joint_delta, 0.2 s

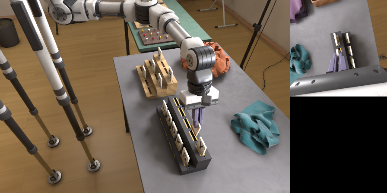R joints 25 93 91 66 85 71 5, 570 -617 166, -3 -32 -95, -99 11 -1, 5. Torso joints 636. Base. Camera 270 -933 710, 24 65 -72, 94 -34 0

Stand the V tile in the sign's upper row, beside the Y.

R500497502499503495501495 B500500500
